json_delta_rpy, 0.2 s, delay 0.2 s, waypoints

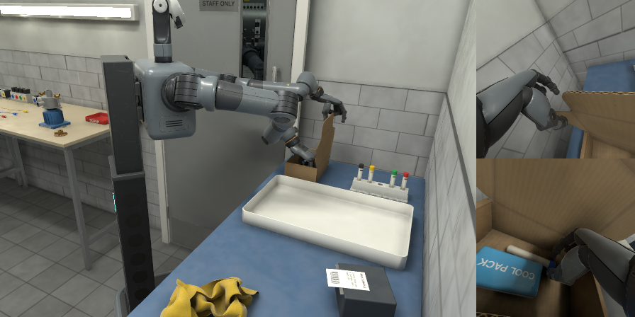R 615 -138 24, 16 -1 -99, 48 -87 8, 12, tips 17 27 123, 25 65 125, 6 44 71, -13 42 62. L 780 -57 211, 17 -16 -97, -97 15 -19, 33, tips 17 -12 124, 27 -80 125, 6 -44 75, -13 -40 66. Base. Camera -192 -1266 639, 36 85 -38, 92 -38 2

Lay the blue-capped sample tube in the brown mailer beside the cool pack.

{"right": {"position": {"x": -2.6, "y": -6.7, "z": 2.5}, "rotation": {"roll": 2.7, "pitch": 2.3, "yaw": 15.4}, "grip": 0.13, "thumb": {"thumb_x": 0.4, "thumb_y": 0.1, "thumb_z": 0.0}, "index": {"index_x": -0.4, "index_y": 0.1, "index_z": 0.0}, "middle": {"middle_x": 0.0, "middle_y": -0.4, "middle_z": 1.5}, "ring": {"ring_x": 0.0, "ring_y": -1.1, "ring_z": 4.3}}, "left": {"position": {"x": 0.2, "y": -0.1, "z": 0.4}, "thumb": {"thumb_x": -0.4, "thumb_y": -0.2, "thumb_z": 0.2}, "index": {"index_x": -0.1, "index_y": -0.5, "index_z": 0.3}, "middle": {"middle_x": 0.0, "middle_y": -0.7, "middle_z": -0.1}, "ring": {"ring_x": 0.0, "ring_y": 0.0, "ring_z": 0.7}}, "base": {"forward": 0.0, "left": 0.0, "turn_left": -0.1}}
